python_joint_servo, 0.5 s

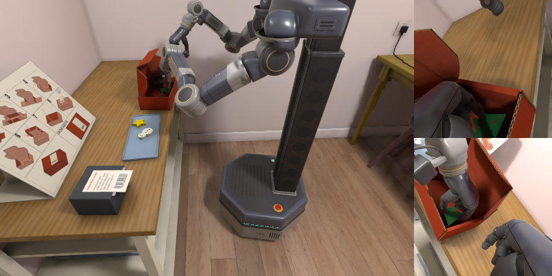R joints 52 62 -52 99 68 -92 -8, 504 -221 904, -1 -1 -100, 78 62 -1, 39, tips 15 10 125, 15 84 126, 6 44 74, -10 41 66, -22 39 60. L joints 8 62 -67 77 42 -68 25, 555 -75 791, 0 0 -100, -81 58 0, 19, tips 15 -23 124, 15 -68 126, 7 -45 65, -10 -42 58, -22 -41 52. Torso joints 451. Base. Camera 177 931 1310, 13 -77 -63, -99 -15 -2
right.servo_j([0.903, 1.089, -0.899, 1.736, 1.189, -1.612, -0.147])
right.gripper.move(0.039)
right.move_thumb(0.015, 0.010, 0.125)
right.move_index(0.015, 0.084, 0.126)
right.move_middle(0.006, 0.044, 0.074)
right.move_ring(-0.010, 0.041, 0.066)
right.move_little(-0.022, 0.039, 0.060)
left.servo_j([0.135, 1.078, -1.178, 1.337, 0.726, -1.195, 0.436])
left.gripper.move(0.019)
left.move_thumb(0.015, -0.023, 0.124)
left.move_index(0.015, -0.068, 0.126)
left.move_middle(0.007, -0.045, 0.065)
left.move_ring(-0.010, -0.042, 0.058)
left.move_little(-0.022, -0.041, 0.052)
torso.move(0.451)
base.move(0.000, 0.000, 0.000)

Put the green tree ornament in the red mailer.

right.gripper.move(0.040)
right.move_thumb(0.015, 0.009, 0.124)
right.move_little(-0.021, 0.039, 0.060)
left.servo_j([0.137, 1.056, -1.186, 1.329, 0.709, -1.173, 0.434])
left.gripper.move(0.004)
left.move_thumb(0.015, -0.030, 0.122)
left.move_index(0.016, -0.060, 0.124)
left.move_ring(-0.010, -0.043, 0.058)
left.move_little(-0.021, -0.041, 0.053)
